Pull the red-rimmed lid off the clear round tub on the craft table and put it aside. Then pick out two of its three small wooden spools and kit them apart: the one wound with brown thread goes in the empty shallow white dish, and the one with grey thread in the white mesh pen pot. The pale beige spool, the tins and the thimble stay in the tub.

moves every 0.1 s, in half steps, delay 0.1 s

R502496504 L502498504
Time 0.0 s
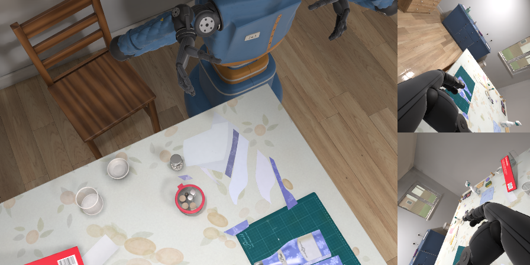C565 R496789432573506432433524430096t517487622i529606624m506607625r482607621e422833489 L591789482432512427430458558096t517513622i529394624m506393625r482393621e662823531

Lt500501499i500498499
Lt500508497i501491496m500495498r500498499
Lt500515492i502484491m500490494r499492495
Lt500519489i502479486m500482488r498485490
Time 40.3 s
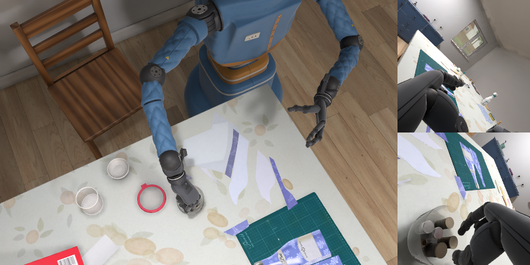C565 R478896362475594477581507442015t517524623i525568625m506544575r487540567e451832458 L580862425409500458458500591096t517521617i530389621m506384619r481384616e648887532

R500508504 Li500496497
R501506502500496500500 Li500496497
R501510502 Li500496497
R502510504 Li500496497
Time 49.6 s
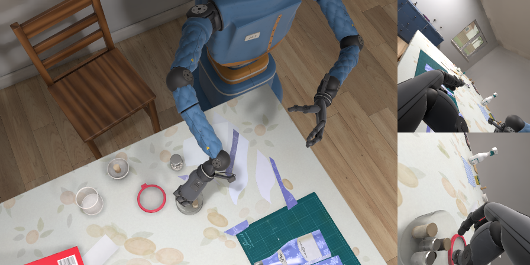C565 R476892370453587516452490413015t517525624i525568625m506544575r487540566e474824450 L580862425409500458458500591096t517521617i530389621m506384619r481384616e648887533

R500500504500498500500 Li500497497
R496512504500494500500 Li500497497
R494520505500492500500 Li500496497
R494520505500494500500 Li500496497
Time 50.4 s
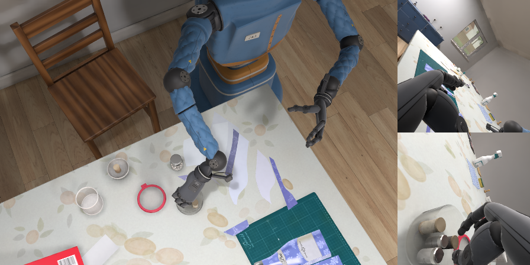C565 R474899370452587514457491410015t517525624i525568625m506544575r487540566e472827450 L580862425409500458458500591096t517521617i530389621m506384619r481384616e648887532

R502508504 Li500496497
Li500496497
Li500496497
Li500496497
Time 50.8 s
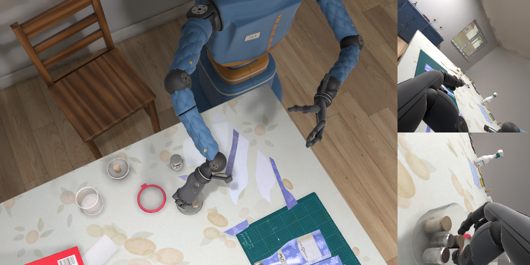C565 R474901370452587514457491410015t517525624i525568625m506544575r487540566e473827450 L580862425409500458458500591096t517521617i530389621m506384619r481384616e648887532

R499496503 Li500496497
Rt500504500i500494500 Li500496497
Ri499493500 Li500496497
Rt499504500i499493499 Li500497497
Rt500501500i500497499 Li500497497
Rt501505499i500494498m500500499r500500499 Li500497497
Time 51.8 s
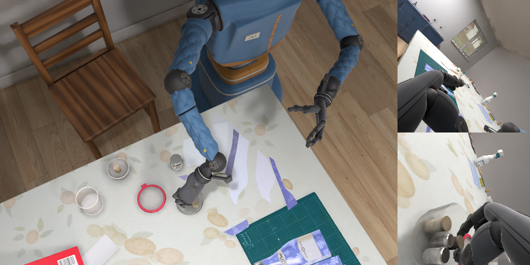C565 R474901370452587514457491410009t516528623i525562625m506544572r487541563e473827450 L580862425409500458458500591096t517521617i530389621m506384619r481384616e648887533

R502478504m500500497r500501498 Li500496497
R502464504 Li500496497
R504454503 Li500496497
R501444502 Li500496497
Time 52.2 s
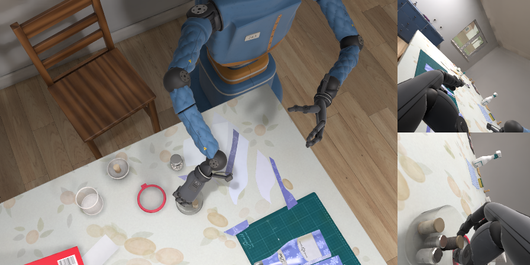C565 R475895370452587514457490410009t517527623i525562625m506544569r487541561e472824451 L580862425409500458458500591096t517521617i530389621m506384619r481384616e648887533

R496428502 Li500496497
R479422502498500501500 Li500496497
R445432501496500502500 Li500496497
R417448499495500503500 Li500496497
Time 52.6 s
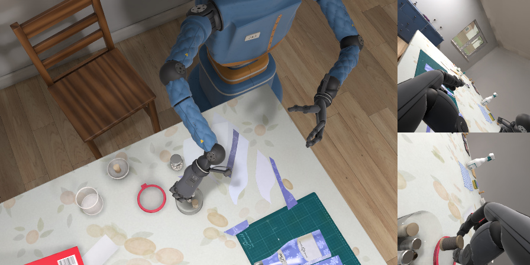C565 R469880370451586513457489410009t517527623i525562625m506544569r487541561e466818454 L580862425409500458458500591096t517521617i530389621m506384619r481384616e648887532

R407456498495500503500 Li500496497
R405462499496500504500 Li500497497
R403470499493500504500 Li500497497
R401480499493500504500t501506499 Li500497497
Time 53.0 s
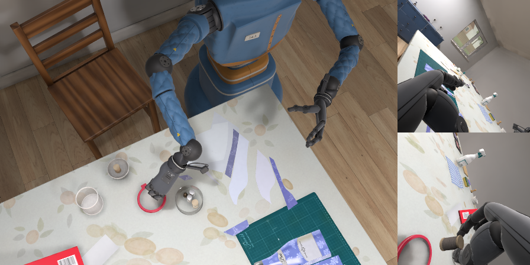C565 R447872369450586509457484411009t517527623i525562625m506544569r487541561e454817460 L580862425409500458458500591096t517521617i530389621m506384619r481384616e648887533

R400488497495500503500t501505499 Li500496497
R400494497495500503500t501506499 Li500496497
R401498499493500504500i499494498m500500499r500500499 Li500496497
R401498499493500504500t501507499i499493498m500500498 Li500496497
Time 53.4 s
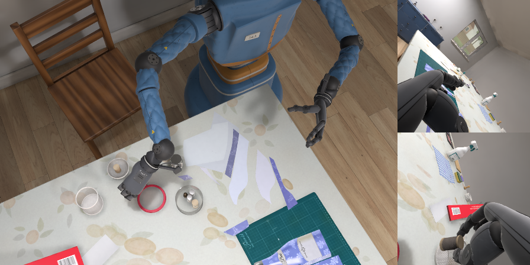C565 R425872367448585505458480412009t517527623i525562625m506544568r487541561e446821464 L580862425409500458458500591096t517521617i530389621m506384619r481384616e648887533

R398500498495500503500r500500498 Li500496497
R398500498496500504500m500501498r500501498 Li500496497
R402500498493500504500 Li500496497
R412500499493500504500 Li500496497
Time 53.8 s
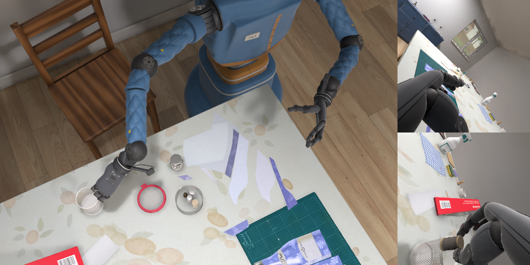C565 R402872365446584502458476413009t516527624i525562625m506545566r487542559e444826464 L580862425409500458458500591096t517521617i530389621m506384619r481384616e648887533

R434498502 Li500496497
R462496501496500502500 Li500496497
R485494501 Li500496497
Rt502506499m500500499 Li500496497
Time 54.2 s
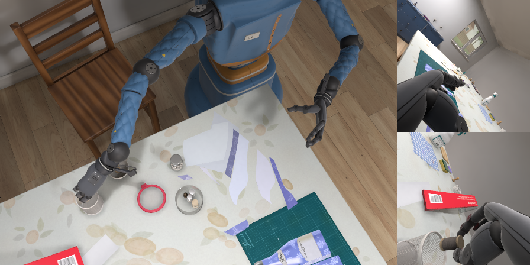C565 R391873365445584501458473413009t516527624i525562625m506545566r487542558e445830462 L580862425409500458458500591096t517521617i530389621m506384619r481384616e648887533

R503496505t502504499i500495499m500499500 Li500496497
Rm500499502r500499501 Li500497497
R501502506r500499502 Li500497497
R494518505t501505499m500500502 Li500496497
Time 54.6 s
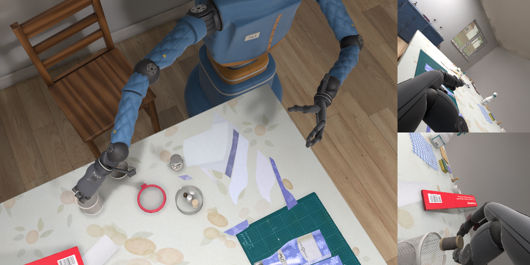C565 R391873365445584501458473413010t517527624i525562626m506544567r487542559e445830462 L580862425409500458458500591096t517521617i530389621m506384619r481384616e648887533

R490534507 Li500496497
R495544507 Li500496497
R501542506 Li500496497
R503530505 Li500496497
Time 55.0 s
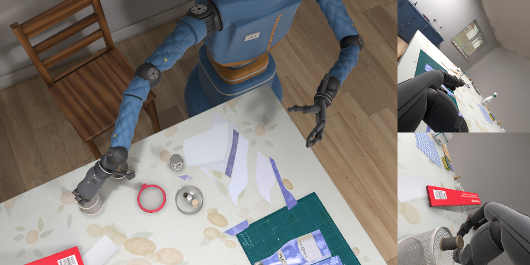C565 R389883365445584501458473413010t517527624i525562626m506544568r487541560e446835461 L580862425409500458458500591096t517521617i530389621m506384619r481384616e648887533

R503518505 Li500496497
R503514505 Li500496497
R503510505t501503499i500497499 Li500496497
R503504505t500501500i500499500 Li500497497
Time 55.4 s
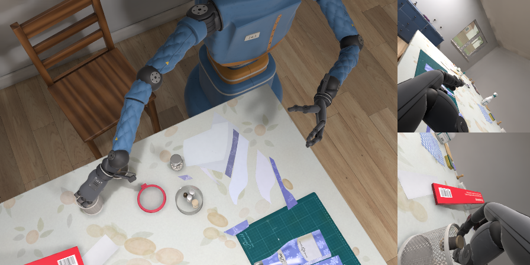C565 R389887365445584501458473413010t517527624i525562626m506544568r487541560e447838460 L580862425409500458458500591096t517521617i530389621m506384619r481384616e648887533

Rt500499500i500501500 Li500497497
Rt500498500i500502500 Li500496497
Rt500498500i500502500 Li500496497
Rt500497500i500503500 Li500496497
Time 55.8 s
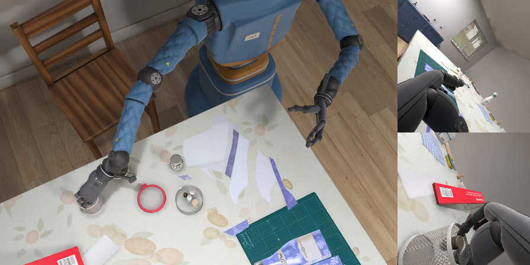C565 R389888365445584501458473413013t517525624i525564626m506544568r487541560e447838460 L580862425409500458458500591096t517521617i530389621m506384619r481384616e648887533

Rt500497500i500504500 Li500496497
Ri500505500 Li500496497
Rt500497500 Li500496497
Rt500496500i500505500 Li500496497
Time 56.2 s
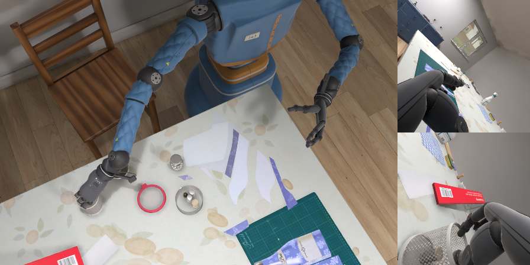C565 R389888365445584501458473413014t517524623i525566625m506544568r487541560e447838460 L580862425409500458458500591096t517521617i530389621m506384619r481384616e648887533

Ri500505500 Li500496497
Rt500495500 Li500497497
Ri500506501 Li500497497
Rt501494500 Li500496497
Rt501494501 Li500496497
Rt501493501i501506502 Li500496497
Rt500493501 Li500496497
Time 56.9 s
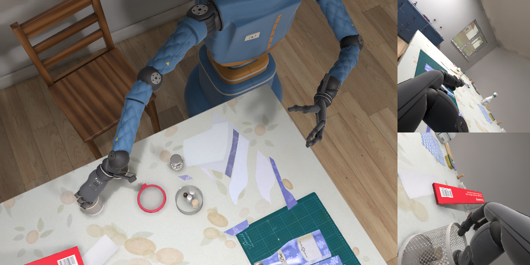C565 R389888365445584501458473413015t517524623i525566625m506544568r487541560e447838460 L580862425409500458458500591096t517521617i530389621m506384619r481384616e648887533

Rt500493501i501507502 Li500496497
R503490505t500493501 Li500496497
R503468505t500493501i501508501 Li500496497
R502446508498498501500t500491500i501512500m500500502r500500502 Li500496497
R504432512493498499500t500493499i501509498m500500504r500499504 Li500497497
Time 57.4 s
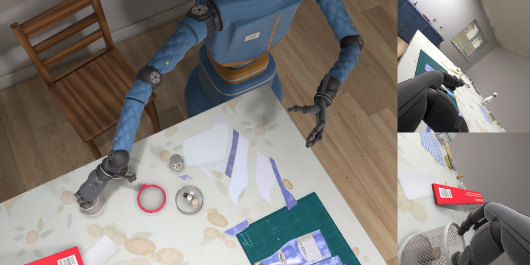C565 R389884364445584500458473413024t517517624i526573627m506544568r487541560e446834461 L580862425409500458458500591096t517521617i530389621m506384619r481384616e648887533

R504430516485498496500t500492499i501509498m500500505r500499504 Li500497497
R506434521477496494500t500489500i501510499m500500504r500499504e436490559 Li500496497
R508438525470494493500t500486500i501513500e430514569 Li500496497
R508438525465492493500t500486500i501515500 Li500496497
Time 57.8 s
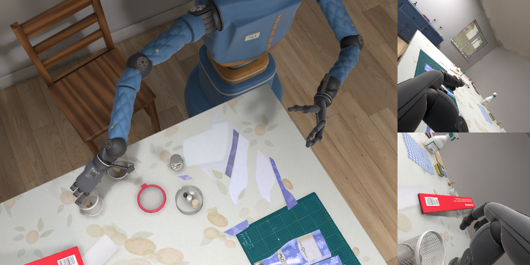C565 R390869367448585487460463416042t517506624i527585625m506544574r487540566e432831474 L580862425409500458458500591096t517521617i530389621m506384619r481384616e648887532

R509442522468492494500t500483498i501513500m500500501 Li500496497
R508450521472494494500i501510499 Li500496497
R506462517479496495500i501507499 Li500496497
R503478510489498496500 Li500496497
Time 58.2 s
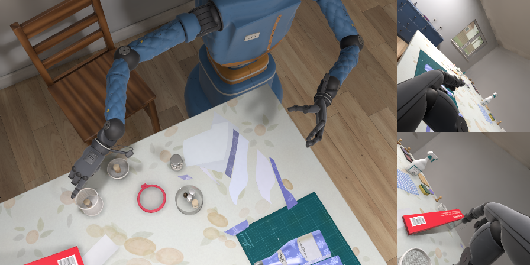C565 R393858370454582465462446425069t517488622i529602624m506544575r487540566e423843484 L580862425409500458458500591096t517521617i530389621m506384619r481384616e648887532

Li500496497
Li500497497
Li500497497
Li500496497
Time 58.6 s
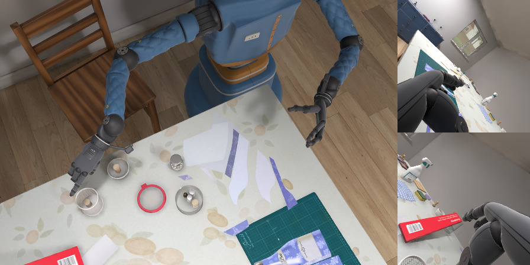C565 R393856370455581463461445426071t517487622i529605624m506544575r487540566e423843485 L580862425409500458458500591096t517521617i530389621m506384619r481384616e648887532

Li500496497
Li500496497
R500496504 Li500496497
Li500496497
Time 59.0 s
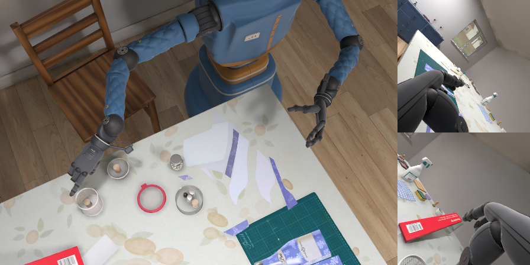C565 R393856370455581463461445426071t517487622i529605624m506544575r487540566e423843485 L580862425409500458458500591096t517521617i530389621m506384619r481384616e648887532

Li500496497
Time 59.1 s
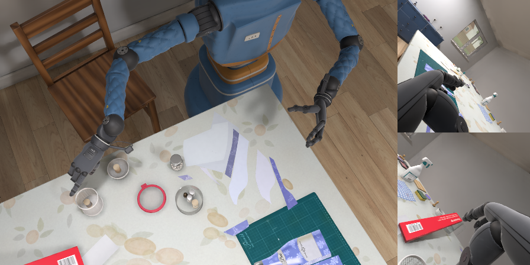C565 R393856370455581463461445426071t517487622i529605624m506544575r487540566e423843485 L580862425409500458458500591096t517521617i530389621m506384619r481384616e648887532

Li500496497
Li500496497
Li500497497
Li500497497
Li500496497
Li500496497
Li500496497
Li500496497
Li500496497
Li500496497
Li500496497
Li500496497
Li500497497
Li500497497
Li500496497
Li500496497
Li500496497
Li500496497
Li500496497
Li500496497
Li500496497
Li500496497
Li500497497
Li500497497
Li500496497
Li500496497
Li500496497
Li500496497
Li500496497
Li500496497
Li500496497
Li500496497
Li500497497
Li500497497
Li500496497
Li500496497
Li500496497
Li500496497
Li500496497
Li500496497
Li500496497
Li500496497
Li500496497
Li500497497
Li500497497
Li500497497
Li500496497
Li500496497
Li500496497
Li500496497
Li500496497
Li500496497
Li500496497
Li500496497
Li500496497
Li500496497
Li500496497
Li500496497
Li500497497
Li500497497
Li500496497
Li500496497
Li500496497
Li500496497
Li500496497
Li500496497
Li500496497
Li500496497
Li500496497
Li500497497
Li500497497
Li500497497
Li500496497
Li500496497
Li500496497
Li500496497
Li500496497
Li500496497
Li500496497
Li500496497
Li500496497
Li500496497
Li500496497
Li500496497
Li500496497
Li500497497
Li500497497
Li500497497
Li500496497
Li500496497
Li500496497
Li500496497
Li500496497
Li500496497
Li500496497
Li500496497
Li500496497
Li500496497
Li500496497
Li500496497
Li500496497
Li500497497
Li500497497
Li500497497
Li500496497
Li500496497
Li500496497
Li500496497
Li500496497
Li500496497
Li500496497
Li500496497
Li500496497
Li500496497
Li500496497
Li500496497
Li500496497
Li500497497
Li500497497
Li500497497
Li500496497
Li500496497
Li500496497
Li500496497
Li500496497
Li500496497
Li500496497
Li500496497
Li500496497
Li500496497
Li500496497
Li500496497
Li500496497
Li500497497
Li500497497
Li500497497
Li500496497
Li500496497
Li500496497
Li500496497
Li500496497
Li500496497
Li500496497
Li500496497
Li500496497
done
